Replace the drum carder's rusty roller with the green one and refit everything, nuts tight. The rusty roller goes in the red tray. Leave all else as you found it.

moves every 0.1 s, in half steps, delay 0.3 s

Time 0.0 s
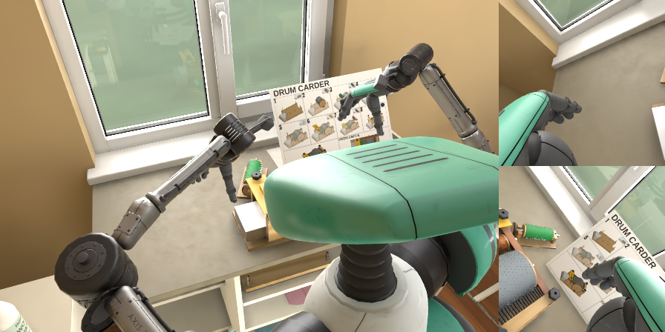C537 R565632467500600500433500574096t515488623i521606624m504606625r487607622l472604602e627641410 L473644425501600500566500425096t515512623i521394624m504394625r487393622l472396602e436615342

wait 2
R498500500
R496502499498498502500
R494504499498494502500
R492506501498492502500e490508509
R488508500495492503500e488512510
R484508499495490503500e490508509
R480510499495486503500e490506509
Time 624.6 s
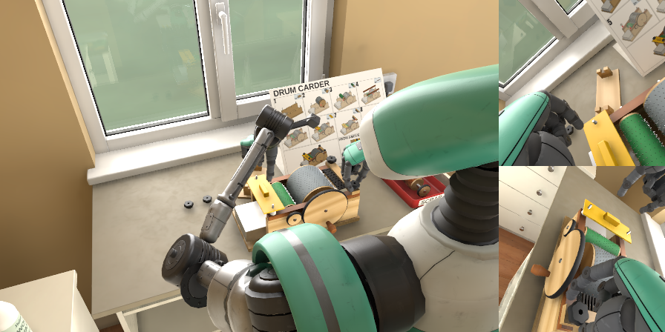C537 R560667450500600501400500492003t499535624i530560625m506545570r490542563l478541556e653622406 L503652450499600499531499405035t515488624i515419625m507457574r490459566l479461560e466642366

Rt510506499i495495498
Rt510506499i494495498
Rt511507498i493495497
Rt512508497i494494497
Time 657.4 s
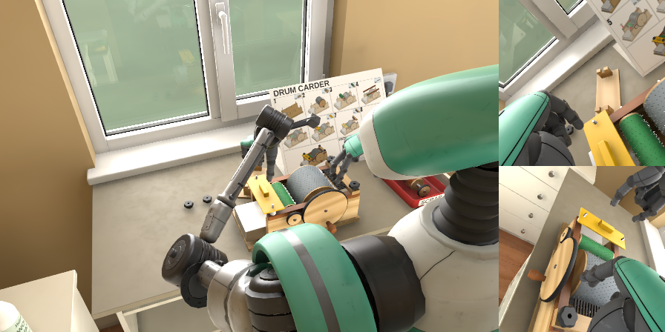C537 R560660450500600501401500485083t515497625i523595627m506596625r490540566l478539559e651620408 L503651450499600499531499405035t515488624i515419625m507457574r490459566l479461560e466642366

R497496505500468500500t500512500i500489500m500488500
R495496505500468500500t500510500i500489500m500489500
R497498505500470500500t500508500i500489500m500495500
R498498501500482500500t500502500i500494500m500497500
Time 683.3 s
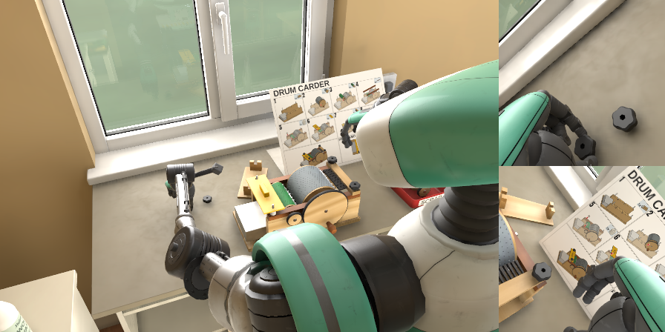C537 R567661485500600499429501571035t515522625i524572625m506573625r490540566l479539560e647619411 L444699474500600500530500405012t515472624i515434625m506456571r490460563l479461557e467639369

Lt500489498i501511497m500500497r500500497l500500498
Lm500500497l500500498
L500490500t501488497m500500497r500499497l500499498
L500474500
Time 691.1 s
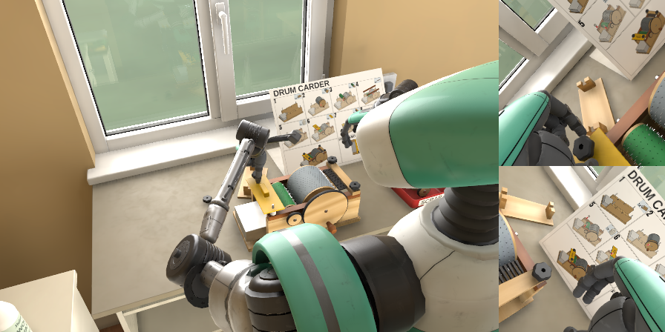C537 R567661485500600499429501571035t515522625i524572625m506573625r490540566l479539560e647618411 L498667466499600499504499400013t515473624i515434625m507456567r490458560l478460555e467643366

Lt497488498i504511497l501500501
Lt496487498i504511497m500500501
Lt496486498i504512497
Lt497485498i504512497
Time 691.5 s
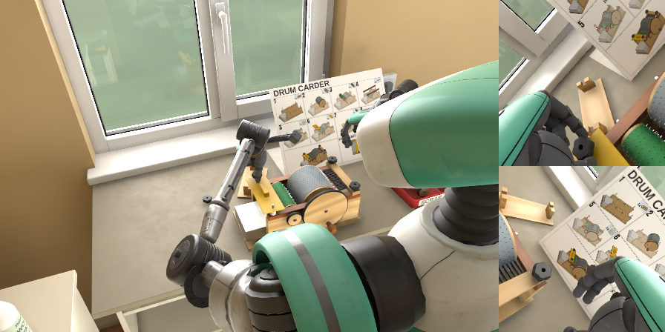C537 R567661485500600499429501571035t515522625i524572625m506573625r490540566l479539560e647618411 L498667466499600499504499400012t512472624i517436625m507456568r490458561l478460555e467643366

L497500501t498485498i503513497
Lt499485498
Lt496495499i503502500
Lt496498499i504499500
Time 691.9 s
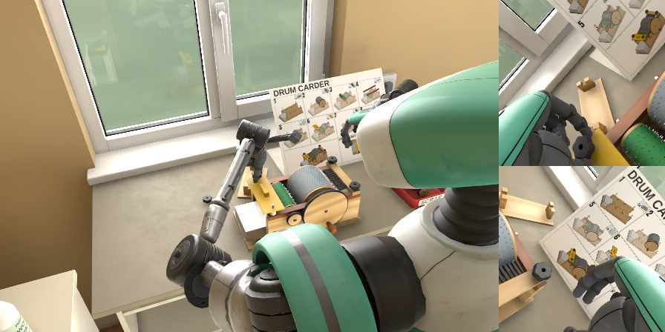C537 R567661485500600499429500571035t515522625i524572625m506573625r490540566l479539560e647618411 L498667465499600499504499400008t505470625i524439625m507456569r490458561l479460556e467643366

Lt495500499i505498500
Lt497501500i502497500
Lt504505500i496494500
Lt511508500i489492500
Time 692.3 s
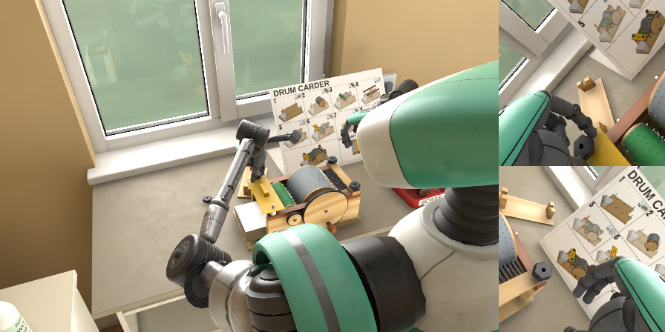C537 R567661485500600499429501571035t515522625i524572625m506573625r490540566l479539560e647618411 L498667465499600499504499400005t499468625i530440625m507456569r490458561l479460556e467643366

Lt515507500i486493500r500500501
Lt512503499i489498499
Lt507496499i495504499
Lt503490498i499510498
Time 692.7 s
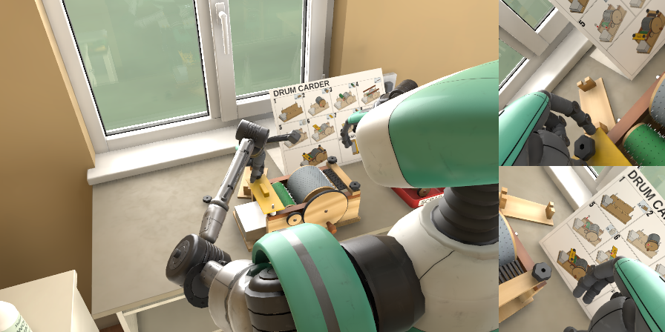C537 R567661485500600499429501571035t515522625i524572625m506573625r490540566l479539560e647618411 L498667466499600499504499400014t505474625i524433625m507456569r490458561l479460556e467643366

Lt502488498i501512498
Lt499489498i501511498
Lt498489498i502510498
Lt497489497i503511497
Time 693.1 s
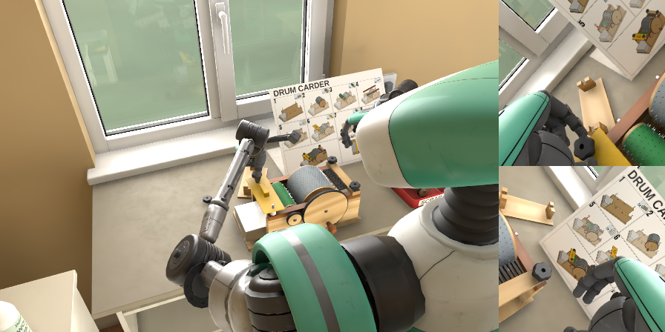C537 R567661485500600499429501571035t515522625i524572625m506573625r490540566l479539560e647618411 L498667466499600499504499400012t514473624i516435625m507456569r490458562l479460556e467643366

Lt496488498i504511497
Lt497487498i505512497
Lt497486498i505512497
Lt498485498i503512497
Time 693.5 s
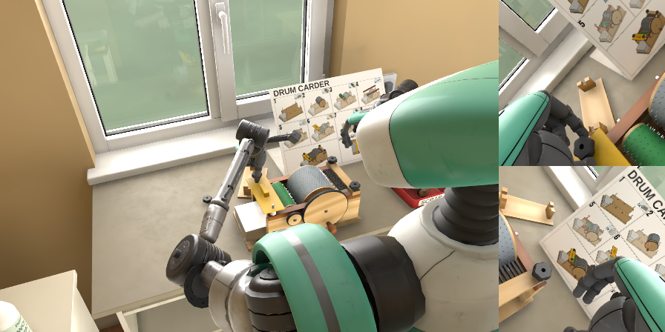C537 R567661485500600499429501571035t515522625i524572625m506573625r490540566l479539560e647618411 L498667466499600499504499400011t510472624i518436625m507456569r490458562l479460556e467643366

Lt499485498i501512497
Lt501485498i499512497
Lt496497500i503501500
Lt496500500i505498500
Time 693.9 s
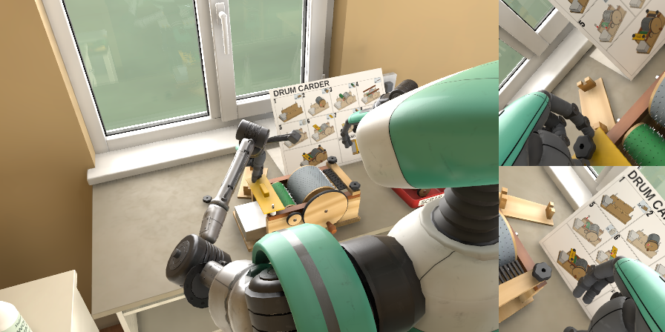C537 R567661485500600499429501571035t515522625i524572625m506573625r490540566l479539560e647618411 L498667465499600499504499400006t502469624i526440625m507456569r490458562l479460556e467643366

Lt497501500i504496500
Lt502504499i499494500
Lt509507500i492492500
Lt514508500i487493500
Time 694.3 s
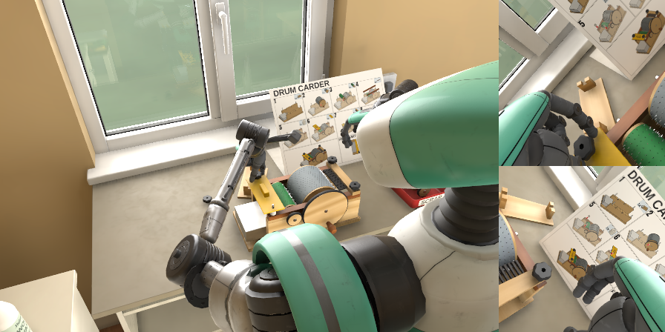C537 R567661485500600499429501571035t515522625i524572625m506573625r490540566l479539560e647618411 L498667466499600499504499400005t497468625i531440625m507456569r490458562l479460556e467643366

Lt513506500i487495500
Lt509499499i492501499
Lt504492499i497508499
Lt502488498i500513498
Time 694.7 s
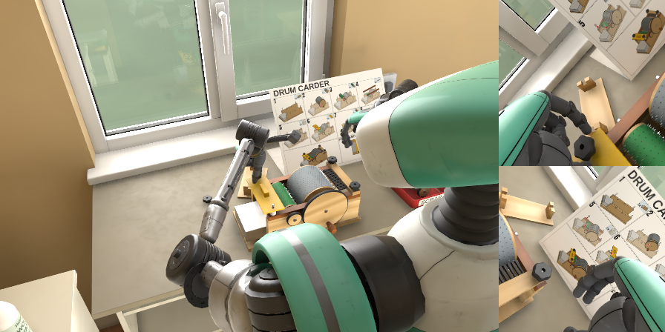C537 R567661485500600499429501571035t515522625i524572625m506573625r490540566l479539560e647618411 L498667466499600499504499400017t510476625i519431625m507456569r490458562l479460556e467643366

Lt499488498i502512498
hold
Lt497489497i503511497
Lt497488497i504511497
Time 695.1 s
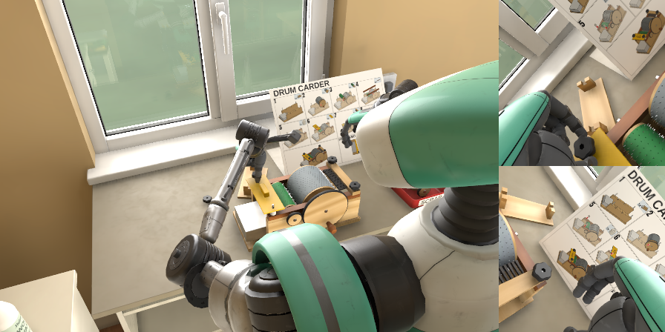C537 R567661485500600499429501571035t515522625i524572625m506573625r490540566l479539560e647618411 L498667466499600499504499400012t514473624i515435625m507456569r490458562l479460556e467643366

Lt496487498i504511497
Lt497486498i505512497
Lt498485498i504512497
Lt499485498i502513497
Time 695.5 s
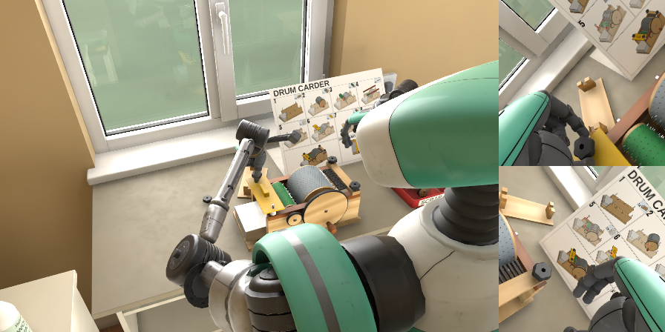C537 R567661485500600499429501571035t515522625i524572625m506573625r490540566l479539560e647618411 L498667465499600499504499400010t508472624i521437625m507456569r490458562l479460556e467643366

Lt501485498i500512497
Lt497496500i503502500
Lt496499500i504499500
Lt496501500i504497500
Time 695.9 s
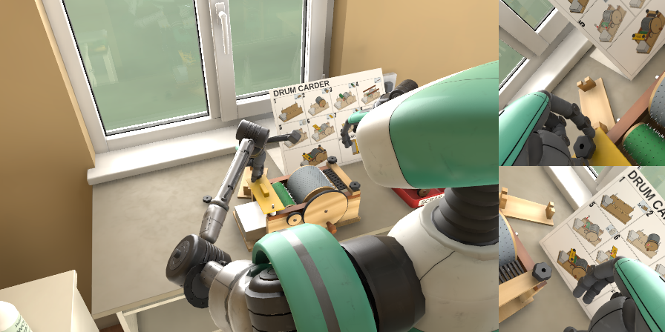C537 R567661485500600499429500571035t515522625i524572625m506573625r490540566l479539560e647618411 L498667465499600499504499400004t501467624i528441625m507456569r490458562l479460556e467643366

Lt499503500i501495500
Lt506506500i495493500
Lt513508500i488492500
Lt515507499i486494500
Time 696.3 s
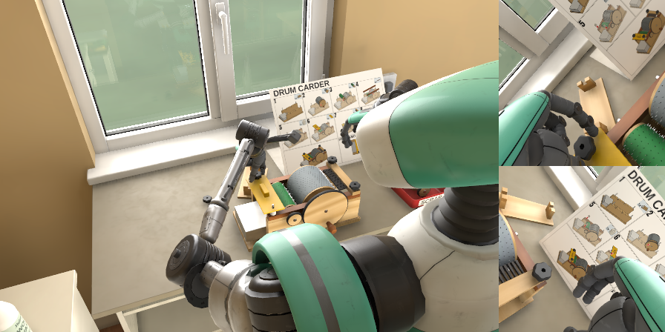C537 R567661485500600499429501571035t515522625i524572625m506573625r490540566l479539560e647618411 L498667466499600499504499400006t497469625i531439625m507456569r490458562l479460556e467643366

Lt511502499i490499500
Lt506495499i496506499
Lt502489498i499511498
Lt501487498i500512498
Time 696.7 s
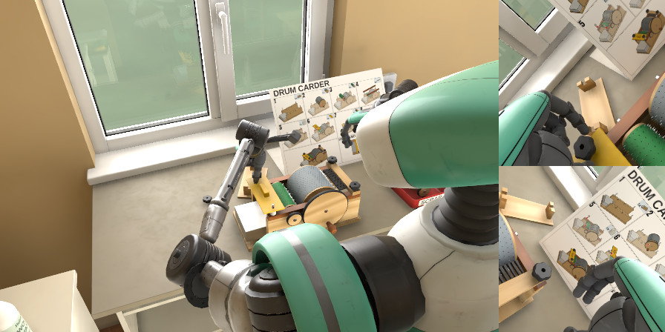C537 R567661485500600499429501571035t515522625i524572625m506573625r490540566l479539560e647618411 L498667466499600499504499400017t513476624i517431625m507456569r490458562l479460556e467643366

Lt498489498i501511498
Lt498489498i503511498
Lt497488498i504511497
Lt496488498i505512497
Lt496486498i505512497
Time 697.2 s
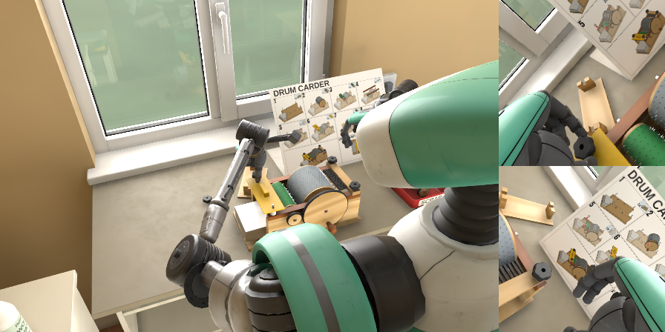C537 R567661485500600499429501571035t515522625i524572625m506573625r490540566l479539560e647618411 L498667466499600499504499400012t513473624i515435625m507456569r490458562l479460556e467643366

Lt496485498i504512497
Lt498485498i503513497
Lt500485498
Lt502486498i499512497
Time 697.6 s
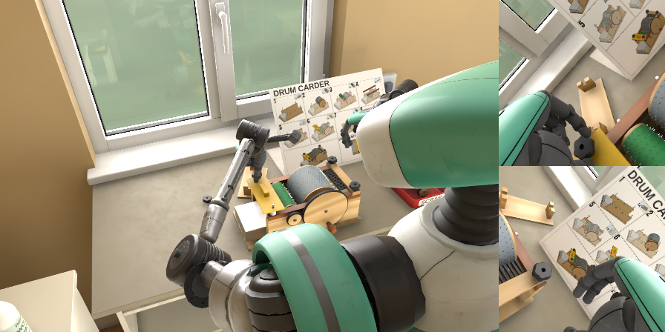C537 R567661485500600499429501571035t515522625i524572625m506573625r490540566l479539560e647618411 L498667465499600499504499400009t506471625i524438625m507456569r490458562l479460556e467643366

Lt497498500i503500500
Lt496501500i505497500
Lt497502500i503496500
Lt503505500i498494500
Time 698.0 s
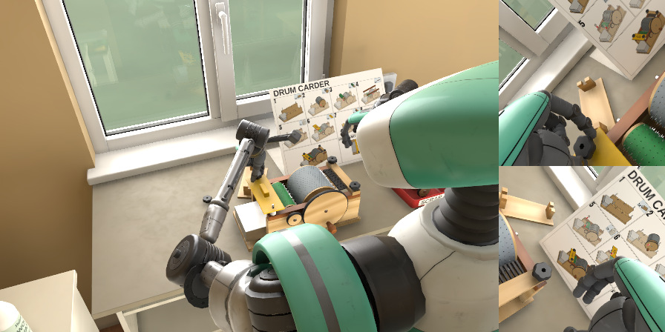C537 R567661485500600499429500571035t515522625i524572625m506573625r490540566l479539560e647618411 L498667465499600499504499400003t500467625i528442625m507456569r490458562l479460556e467643366

Lt510507500i491492500
Lt514507499i486493500
Lt513504499i488497500
Lt508498499i493503499
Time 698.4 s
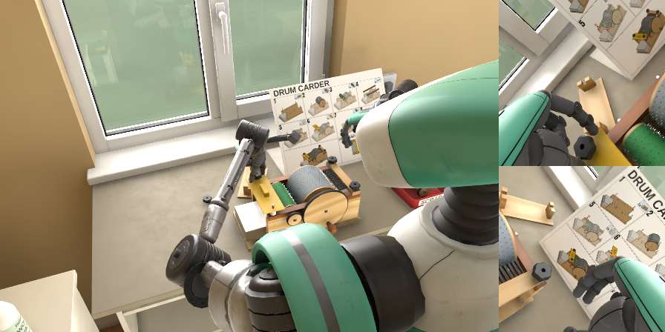C537 R567661485500600499429501571035t515522625i524572625m506573625r490540566l479539560e647618411 L498667466499600499504499400009t500470625i529436625m507456569r490458562l479460556e467643366

Lt504492498i498509498
Lt501488498i500512498
Lt498488498i501511498
Li502511498
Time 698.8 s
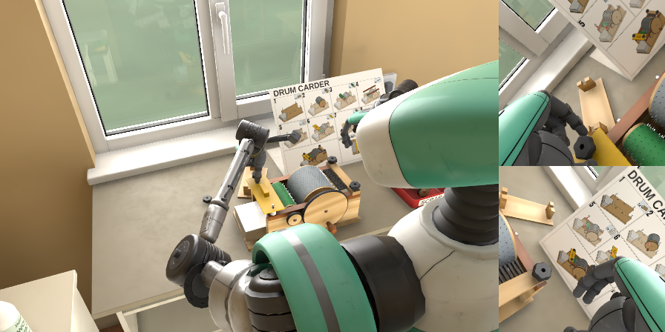C537 R567661485500600499429501571035t515522625i524572625m506573625r490540566l479539560e647618411 L498667466499600499504499400015t514474624i516433625m507456569r490458562l479460556e467643366

Lt497488498i503511497
Lt497488498i505511497
Lt496487498i505512497
Lt496486498i504512497
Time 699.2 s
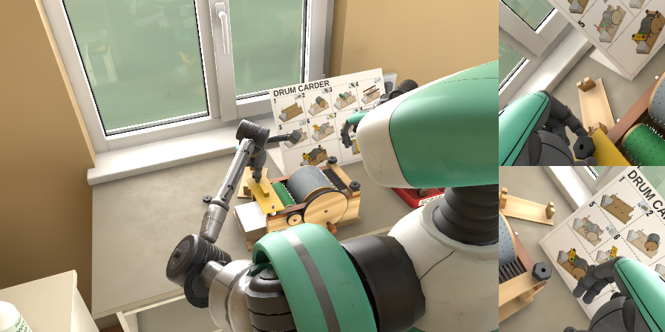C537 R567661485500600499429500571035t515522625i524572625m506573625r490540566l479539560e647618411 L498667466499600499504499400012t513473624i516435625m507456569r490458562l479460556e467643366

Lt498485498i503512497
Lt499485498i502512497
Lt500485498i500512497
Lt496496499i503502500
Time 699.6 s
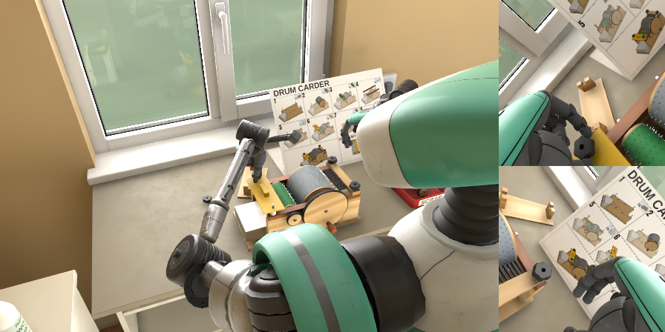C537 R567661485500600499429500571035t515522625i524572625m506573625r490540566l479539560e647618411 L498667465499600499504499400009t506471625i523438625m507456569r490458562l479460556e467643366

Lt495499499i504498500
Lt496501500i504497500
Lt500503500i500495500
Lt507507500i493493500
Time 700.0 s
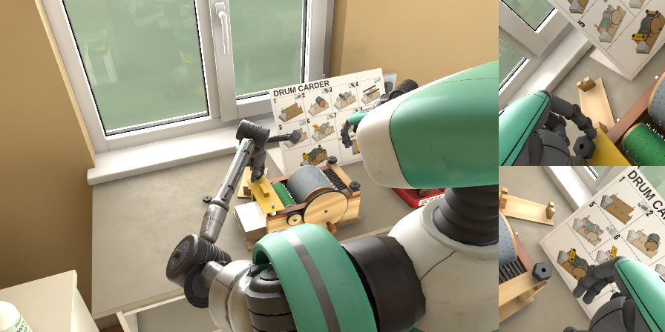C537 R567661485500600499429500571035t515522625i524572625m506573625r490540566l479539560e647618411 L498667465499600499504499400004t500468625i529441625m507456569r490458562l479460556e467643366

Lt513508500i487492500
Lt515507500i487494500
Lt510501499i491500499
Lt505493499i496507499
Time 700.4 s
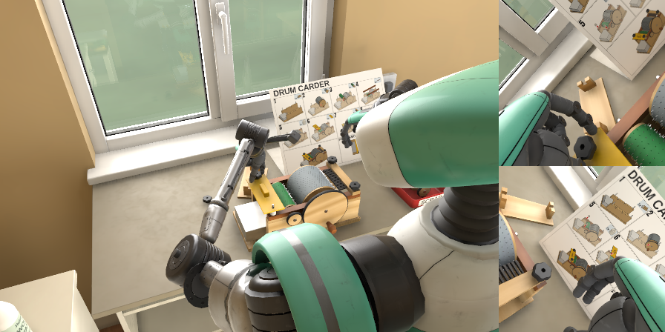C537 R567661485500600499429501571035t515522625i524572625m506573625r490540566l479539560e647618411 L498667466499600499504499400012t502472625i526434625m507456569r490458562l479460556e467643366

Lt502488498i500512498
Lt499488498i502512498
hold
Lt498489497i503511497
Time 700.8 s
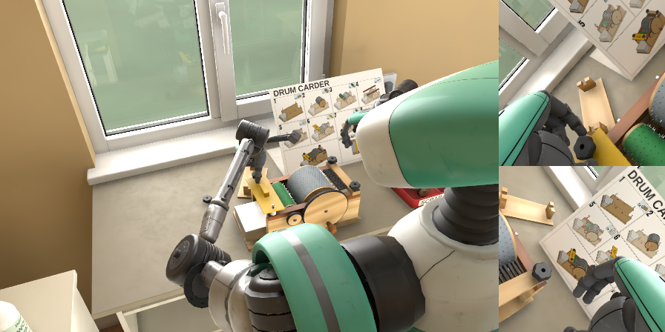C537 R567661485500600499429501571035t515522625i524572625m506573625r490540566l479539560e647618411 L498667466499600499504499400013t514474624i515434625m507456569r490458562l479460556e467643366

Lt497488497i503511497
Lt496487498i504511497
Lt497486498i505512497
Lt497485498i504512497
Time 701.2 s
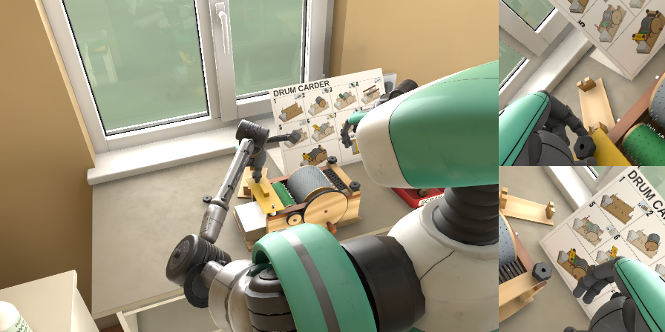C537 R567661485500600499429501571035t515522625i524572625m506573625r490540566l479539560e647618411 L498667466499600499504499400012t512472624i517436625m507456569r490458562l479460556e467643366

Lt499485498i503513497
Lt500485498
Lt497496499i503502500
Lt496498500i503499500
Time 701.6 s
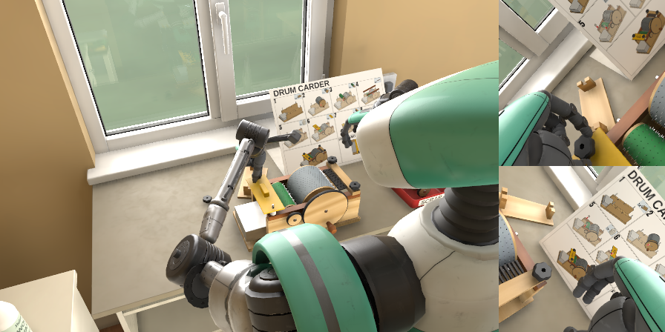C537 R567661485500600499429500571035t515522625i524572625m506573625r490540566l479539560e647618411 L498667465499600499504499400008t504470625i525439625m507456569r490458562l479460556e467643366

Lt496500500i505497500
Lt498501500i502496500
Lt504505499i496494500
Lt511508500i489492500
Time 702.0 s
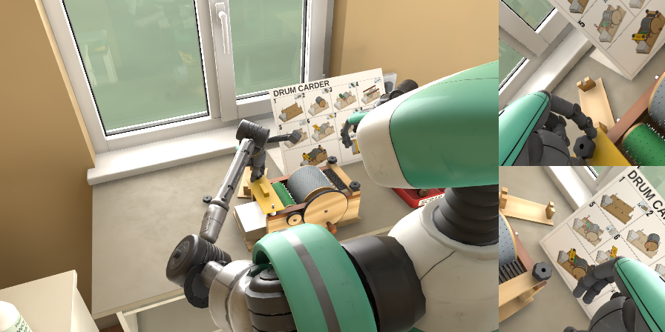C537 R567661485500600499429501571035t515522625i524572625m506573625r490540566l479539560e647618411 L498667465499600499504499400005t498468625i530441625m507456569r490458562l479460556e467643366

Lt515508500i486493500
Lt512504500i489498500
Lt507496499i495504499
Lt503490498i499511498
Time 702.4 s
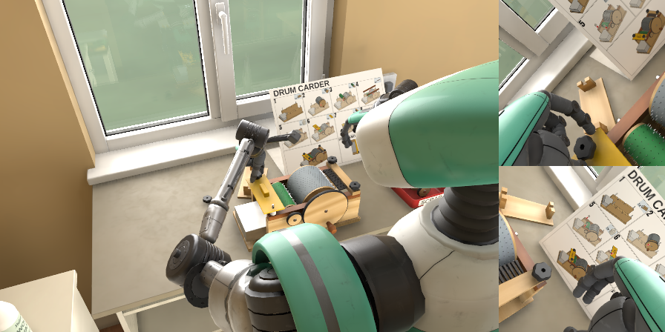C537 R567661485500600499429501571035t515522625i524572625m506573625r490540566l479539560e647618411 L498667466499600499504499400014t505473624i524432625m507456569r490458562l479460556e467643366

Lt502487498i501512498
Lt499489498i501511498
Lt498489498i502510498
Lt497489497i503511497
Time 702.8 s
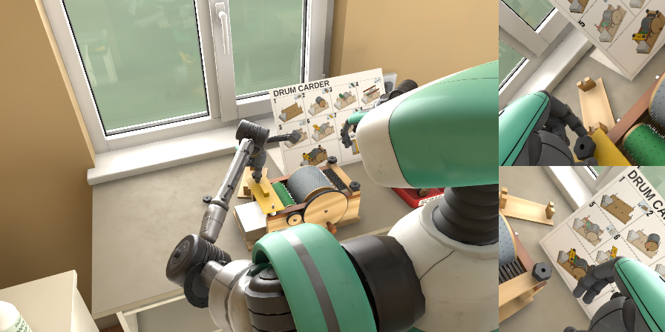C537 R567661485500600499429501571035t515522625i524572625m506573625r490540566l479539560e647618411 L498667466499600499504499400013t514473624i516435625m507456569r490458562l479460556e467643366

Lt496488497i504511497
Lt496487498i505512497
Lt497486498i505512497
Lt498485498i503512497
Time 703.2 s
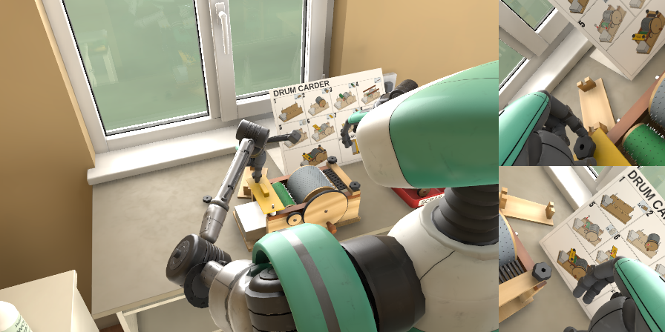C537 R567661485500600499429501571035t515522625i524572625m506573625r490540566l479539560e647618411 L498667466499600499504499400012t511472624i517436625m507456569r490458562l479460556e467643366

Lt500485498i502512497
Li500512497
Lt497497500i503501500
Lt495500500i504498500
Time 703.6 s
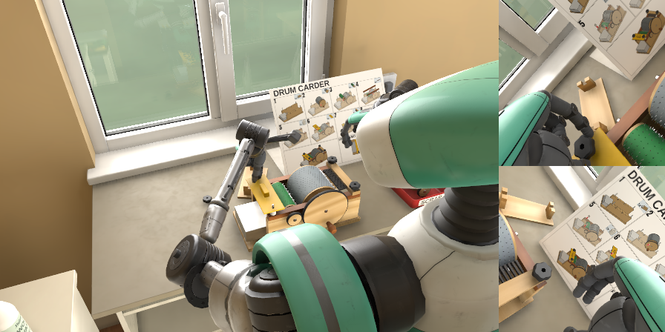C537 R567661485500600499429501571035t515522625i524572625m506573625r490540566l479539560e647618411 L498667465499600499504499400007t503469624i526439625m507456569r490458562l479460556e467643366

Lt496501500i503496500
Lt501504500i499494500
Lt509507500i492492500
Lt515508500i487492500
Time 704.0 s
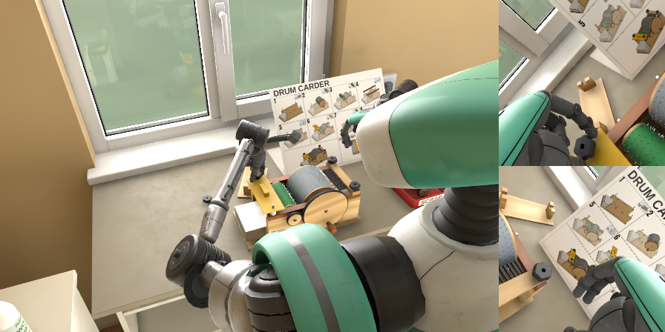C537 R567661485500600499429501571035t515522625i524572625m506573625r490540566l479539560e647618411 L498667466499600499504499400005t497468624i531440625m507456569r490458562l479460556e467643366

Lt514506499i487495500
Lt509500499i492502500
Lt504492499i497508499
Lt501488498i500513498
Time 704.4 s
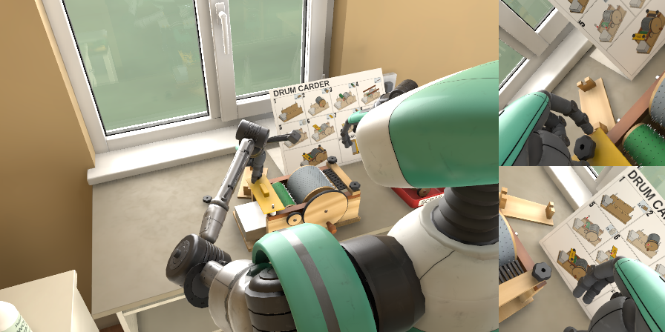C537 R567661485500600499429501571035t515522625i524572625m506573625r490540566l479539560e647618411 L498667466499600499504499400016t509475625i521431625m507456569r490458562l479460556e467643366

Lt499488498i502512498
Lt498489498
Lt497489498i503511497
Lt497488498i504511497
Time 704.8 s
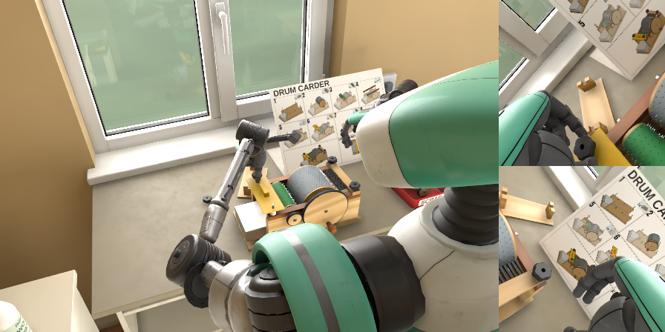C537 R567661485500600499429501571035t515522625i524572625m506573625r490540566l479539560e647618411 L498667466499600499504499400012t514473624i515435625m507456569r490458562l479460556e467643366

Lt496487498i504512497
Lt497486498i505512497
Lt498485498i504513497
Lt499485498
